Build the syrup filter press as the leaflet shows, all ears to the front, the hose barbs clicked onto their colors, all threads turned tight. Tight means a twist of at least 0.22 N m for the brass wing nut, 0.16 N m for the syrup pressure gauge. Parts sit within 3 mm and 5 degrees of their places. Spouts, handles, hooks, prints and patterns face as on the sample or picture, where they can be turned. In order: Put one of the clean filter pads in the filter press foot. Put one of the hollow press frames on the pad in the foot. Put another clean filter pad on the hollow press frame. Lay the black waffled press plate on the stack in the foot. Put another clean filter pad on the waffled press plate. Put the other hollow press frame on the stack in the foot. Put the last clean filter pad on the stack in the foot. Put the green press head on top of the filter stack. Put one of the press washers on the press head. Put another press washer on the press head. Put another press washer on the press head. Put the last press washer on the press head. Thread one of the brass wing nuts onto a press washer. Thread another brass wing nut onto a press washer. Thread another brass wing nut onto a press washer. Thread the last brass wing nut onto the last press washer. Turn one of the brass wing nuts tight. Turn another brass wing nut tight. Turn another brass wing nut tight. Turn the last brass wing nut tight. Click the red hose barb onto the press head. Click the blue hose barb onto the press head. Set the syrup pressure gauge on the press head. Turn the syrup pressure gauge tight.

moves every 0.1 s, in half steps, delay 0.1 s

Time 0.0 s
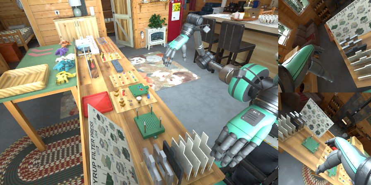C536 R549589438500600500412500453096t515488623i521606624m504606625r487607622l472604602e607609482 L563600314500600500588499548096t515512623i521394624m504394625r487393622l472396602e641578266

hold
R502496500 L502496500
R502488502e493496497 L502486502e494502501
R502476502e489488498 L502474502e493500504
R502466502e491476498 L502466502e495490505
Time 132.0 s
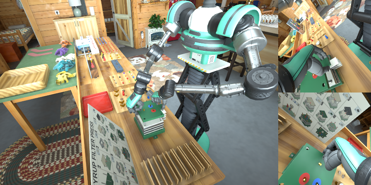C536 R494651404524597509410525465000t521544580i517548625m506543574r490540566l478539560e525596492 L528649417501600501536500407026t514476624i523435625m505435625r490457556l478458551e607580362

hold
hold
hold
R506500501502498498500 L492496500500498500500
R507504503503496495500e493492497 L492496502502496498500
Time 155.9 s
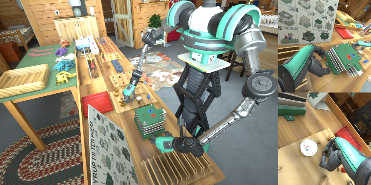C536 R477684472499600500431499428009t517529607i518562608m506544574r490540566l478539559e519592558 L523661373498556583597482515045t515483624i524423625m507423625r490460566l479460559e611587365

Rt500502498i500498498m500500498r500501499l501500499
Rt501504498i501497498m500500497r500500497l501500497
Rm500500497
Rt500504498i501495498m500500497r500500497l501500497
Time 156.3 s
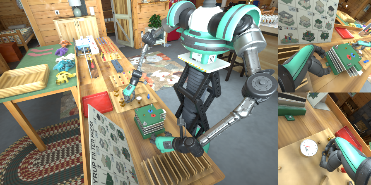C536 R477684472500600500431499428008t518530606i518563607m506544572r490540564l479539558e519592558 L523661373498556583597482515045t515483624i524423625m507423625r490460566l479460559e611587365

Rm500500497r500500497l501500498
Rm500500497l500500498
Rm500500497r500500497l500500498
R500498500
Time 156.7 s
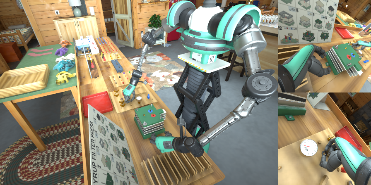C536 R477684472500600500431499428008t518530606i518563607m506544568r490540561l479539555e519592558 L523661373498556583597482515045t515483624i524423625m507423625r490460566l479460559e611587365

R500490500m500500497r500501497l500501498
R500476500
R502454500m500500497l500501498
R505438497
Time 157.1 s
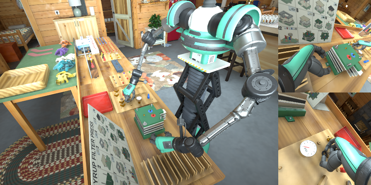C536 R477680472500600500430500428008t518530606i518563607m506544565r490540558l479540553e518589561 L523661373498556583597482515045t515483624i524423625m507423625r490460566l479460559e611587365

R516434478m500501498r500501499l500501499
R529434455
R545442435
R553452423r499502499
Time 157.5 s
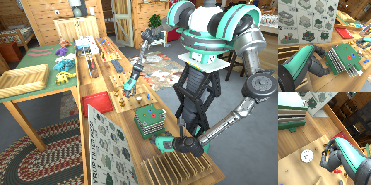C536 R482666466499600500430499428009t518530606i518563607m506545563r490541557l478541551e517588560 L523661374498556583597482515045t515483624i524423625m507423625r490460566l479460559e611587365

R554458419e487520452
R554456419498500498500e486518446
R554458420e489520441
R556460420
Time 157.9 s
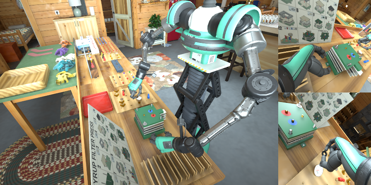C536 R493656448500600499430499428009t518530606i518563607m506545563r490543556l478541551e514592549 L523661373498556583597482515045t515483624i524423625m507423625r490460566l479460559e611587365

R557466416
R557474414
R559488413
R559496413e511520412
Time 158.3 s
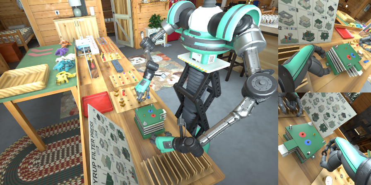C536 R506650430500600499430499428009t518530606i518563607m506545563r490543556l478541551e515598531 L523661373498556583597482515045t515483624i524423625m507423625r490460566l479460559e611587365

R559500413e517514408
R559502413e523514409
R557502416e528510414
R551504425
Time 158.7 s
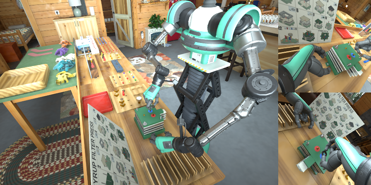C536 R519650411501600499430500428009t518530606i518563607m506545563r490543556l478541551e520601511 L523661373498556583597482515045t515483624i524423625m507423625r490460566l479460559e612587365

R539512442
R523522466
R511516485
hold
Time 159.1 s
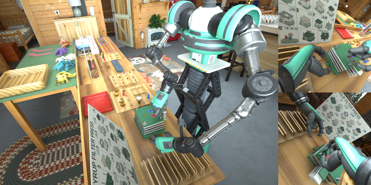C536 R526654400501600499430500428009t518530606i518563607m506545563r490543556l478541551e525602502 L523661373498556583597482515045t515483624i524423625m507423625r490460566l479460559e612587365

hold
hold
hold
hold
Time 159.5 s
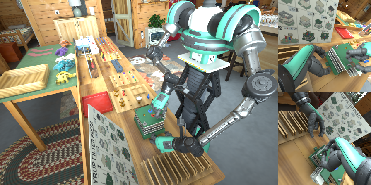C536 R526654400501600498430499428009t518530606i518563607m506545563r490543556l478541551e525602502 L523661373498556583597482515045t515483624i524423625m507423625r490460566l479460559e612587365

hold
R497502503
R495506503
R496508501
R498508500
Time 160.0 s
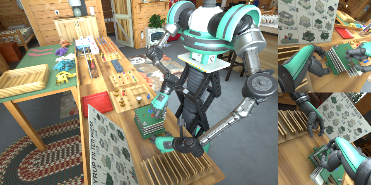C536 R526655400501600499430499428009t518530606i518563607m506545563r490543556l478541551e525602503 L523661373498556583597482515045t515483624i524423625m507423625r490460566l479460559e612587365

R502510500
R502514500
R500518500
R500518500
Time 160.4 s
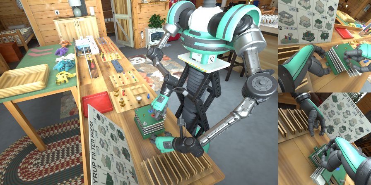C536 R526658400501600499430499428009t518530606i518563607m506545563r490543556l478541551e526603503 L523661373498556583597482515045t515483624i524423625m507423625r490460566l479460559e612587365

R500510500
hold
hold
Rt499503499i500496499
Rt500501500i500499500
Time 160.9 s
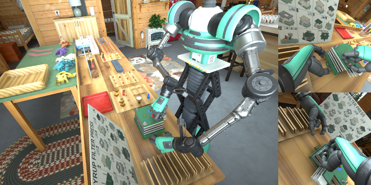C536 R526659400501600498430499428009t518530607i518563608m506545563r490543556l478541551e526603503 L523661373498556583597482515045t515483624i524423625m507423625r490460566l479460559e612587365

Rt500499500i500501500
Rt500498500i500502500
Rt500497500i500503500
Rt499493501i499507500m500499505r500499502l500499503
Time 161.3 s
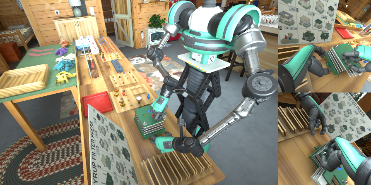C536 R526659400501600498430499428012t518528607i518565608m506545563r490543556l478541551e526603503 L523661373498556583597482515045t515483624i524423625m507423625r490460566l479460559e612587365

Rt499494500m500499506r500498506
Rm500500507r500499504l501497504
Rt500499499m500500506l501499504
Rm500500505r500498503l501499504
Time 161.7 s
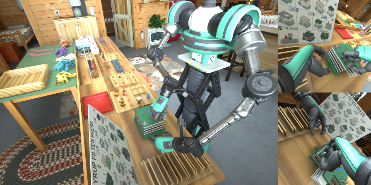C536 R526659400501600498430499428020t517522607i517571608m506544571r490541561l479539556e526603503 L523661373498556583597482515045t515483624i524423625m507423625r490460566l479460559e612587365

Rr500498504l500501503
Rm500500502l500500502
R500496500r500500502
R500478500
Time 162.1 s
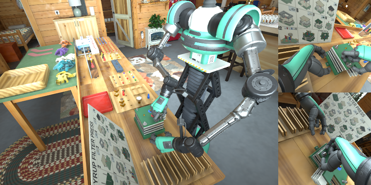C536 R526659400501600498430499428020t517522606i517571608m506544574r490539565l478539559e526603503 L523661373498556583597482515045t515483624i524423625m507423625r490460566l479460559e612587365

R497462505r500501501l501500501
R482462522r500501501e477488524
R465472545500504500500e469490544
R447484567500506500500e468494567
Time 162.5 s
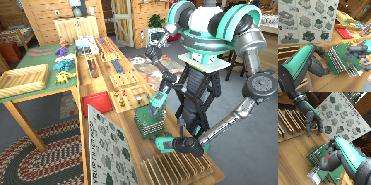C536 R522652404500600498429499429020t517522606i517571608m506544574r490540566l479539560e522601507 L523661373498556583597482515045t515483624i524423625m507423625r490460566l479460559e611587365

R434496582500508500500e471494580
R427500588500508498500e474488586
R427500588502508500500e478484587
R429504587502508500500e482482584
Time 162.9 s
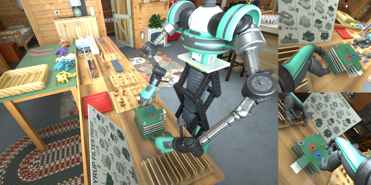C536 R506651423500600498425499433020t517522606i517571608m506544574r490540566l479539560e516599526 L523661374498556583597482515045t515483624i524423625m507423625r490460566l479460559e611587365

R431508587502508500500
R431514587500506500500
R431520585500506500500
R431526585500508500500
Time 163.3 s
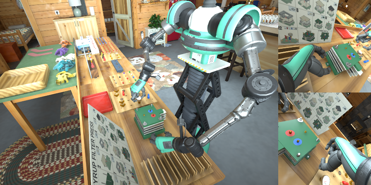C536 R491654442500600498422499437020t517522606i517571608m506544574r490540566l479539560e514595543 L523661373498556583597482515045t515483624i524423625m507423625r490460566l479460559e611587365

R431530585502508500500e501474559
R430530583500508500500e501472553
R430530583500508500500e504476548
R431532585500508500500e505478542
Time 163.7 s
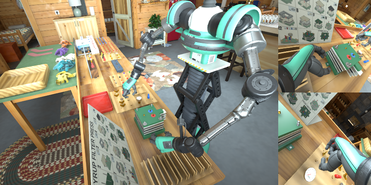C536 R476661460500600499418500442020t517522606i517571608m506544574r490540566l479539560e515589555 L523661373498556583597482515045t515483624i524423625m507423625r490460566l479460559e611587365

R432532583500508500500
R437530577500508500500
R444526570500506500500
R455520555500504502500
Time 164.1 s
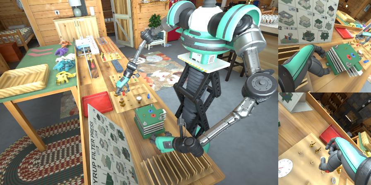C536 R462668477501600499416500446020t517522606i517571608m506544574r490540566l479539560e516586562 L523661373498556583597482515045t515483624i524423625m507423625r490460566l479460559e612587365

R468514540500504502500
R484506520
hold
hold
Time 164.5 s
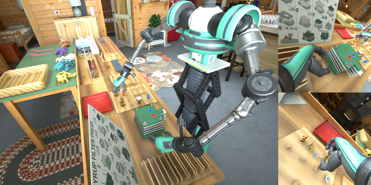C536 R458670482500600499415499448020t517522606i517571608m506544574r490540566l479539560e517585563 L523661373498556583597482515045t515483624i524423625m507423625r490460566l479460559e612587365

R500500500
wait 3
R505514493502500500500
R510532488
R509542486
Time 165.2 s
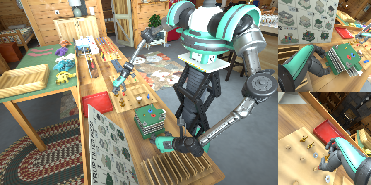C536 R458672482500600500415500448020t517522606i517571608m506544574r490540566l479539560e517587561 L523661374498556583597482515045t515483624i524423625m507423625r490460566l479460559e612587365

R506544490
R503542495
R502536498
R500526500e499506486
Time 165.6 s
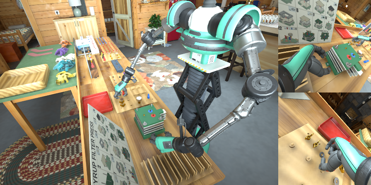C536 R459681480500600500415500448020t517522606i517571608m506544574r490540566l479539560e518592556 L523661373498556583597482515045t515483624i524423625m507423625r490460566l479460559e611587365

R500516500e498502490
R500506500
hold
Ri500502501
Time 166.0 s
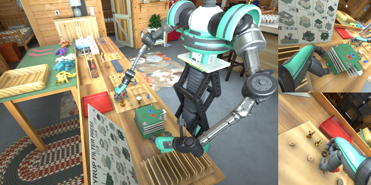C536 R459684480500600500415500448019t517522606i517570607m506544574r490540566l479539560e518592555 L523661373498556583597482515045t515483624i524423625m507423625r490460566l479460559e611587366

hold
Rt500503500i500498501
Rt500505500i500496501
hold
Ri500496500
R502502502i500496501
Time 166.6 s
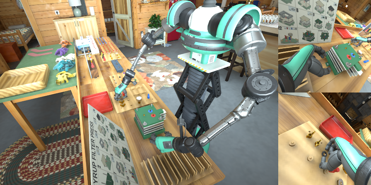C536 R459684480500600500415500448013t517527606i517567607m506544574r490540566l479539560e518592555 L523661373498556583597482515045t515483624i524423625m507423625r490460566l479460559e611587365

Rt500502501i500496501
Rt501502501i501496501
Rt501503500i501495500
Ri500498500
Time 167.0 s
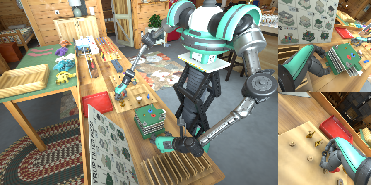C536 R459684480500600500415500448010t517529607i518563608m506544574r490540566l479539560e518592555 L523661373498556583597482515045t515483624i524423625m507423625r490460566l479460559e611587365

Rt500501499i500498499m500500499l500500499
Rt500504498i500496498m500500497r500500497l500500497
hold
Rt501505498i501494498m500500497r500500497l501500497
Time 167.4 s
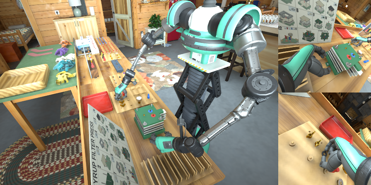C536 R459684480500600500415500448009t517529607i518563608m506544572r490540564l479539558e518592555 L523661373498556583597482515045t515483624i524423625m507423625r490460566l479460559e611587365

Rm500500497r500500497l501501497
Ri501494498m500500497
Rm500500497r500500497l500500498
Rm500500497r500501497l500500498
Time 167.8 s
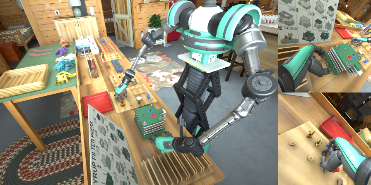C536 R459684480500600500415500448009t517529607i518563608m506544569r490540561l479540555e518592555 L523661373498556583597482515045t515483624i524423625m507423625r490460566l479460559e611587366

R500498500
R500490500m500500497r500501498l500501498
R502476500
R502454500t500505498m500501497r500501498l500501498
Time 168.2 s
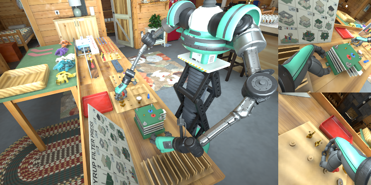C536 R459683480500600500415500448009t518529607i518563608m506544565r490541558l479541552e517591557 L523661373498556583597482515045t515483624i524423625m507423625r490460566l479460559e611587365

R505436495
R516434472
R531440444500500498500r499501499
R540450424
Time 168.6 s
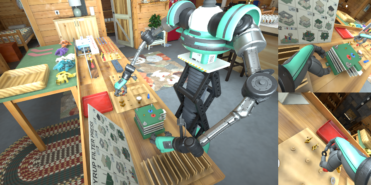C536 R462670475500600500415500448010t518529607i518563608m506545563r490542556l478541551e516588559 L523661374498556583597482515045t515483624i524423625m507423625r490460566l479460559e611587365

R546460412e487514460
R550464409e487516450
R552464409e490518445
R550464409e493520438
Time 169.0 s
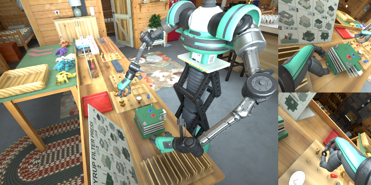C536 R472661457500600500414500448010t518529607i518563608m506545563r490542556l478541551e514591548 L523661373498556583597482515045t515483624i524423625m507423625r490460566l479460559e611587365

R550466411500500498500e494520434
R550464409e495516429
R550466409498500500500e498514425
R548478412e503512421
